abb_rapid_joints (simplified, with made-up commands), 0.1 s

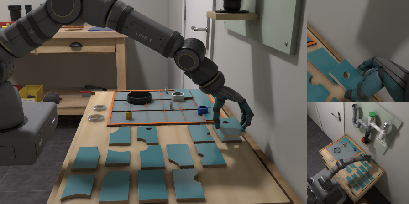R joints 4 49 -11 68 30 28 -30, 674 -78 78, 3 1 -100, 100 -1 3, 51, tips 13 8 104, 17 71 105, 3 71 105. Torso joints 482. Base. Camera 432 -878 406, 5 95 -31, 100 -6 0
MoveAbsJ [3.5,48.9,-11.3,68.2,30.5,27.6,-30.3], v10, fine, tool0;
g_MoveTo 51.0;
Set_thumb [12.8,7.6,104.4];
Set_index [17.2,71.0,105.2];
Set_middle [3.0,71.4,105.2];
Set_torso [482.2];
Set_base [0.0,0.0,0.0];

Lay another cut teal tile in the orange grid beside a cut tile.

MoveAbsJ [-6.3,42.7,-13.7,79.4,29.0,20.9,-23.6], v500, fine, tool0;
g_MoveTo 36.4;
Set_thumb [13.7,24.9,102.4];
Set_index [17.8,61.4,104.4];
Set_middle [3.2,65.7,104.5];
